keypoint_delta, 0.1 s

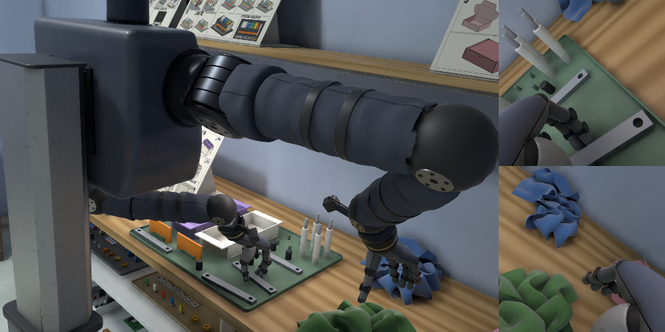R 302 501 805, 0 100 0, 78 0 62, 96, tips 15 -12 123, 21 106 124, 4 106 125, -13 107 122, -28 104 102. L 60 633 1043, 0 100 0, -79 0 -61, 25, tips 15 -24 125, 24 -63 125, 7 -66 125, -10 -40 66, -22 -39 59. Base. Camera 653, 2 31 95, 100 -8 0

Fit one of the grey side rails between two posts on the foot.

R500500500 L500502501514499510486499489t501494500i500503500m500505500r500500500l500500500 B500500500
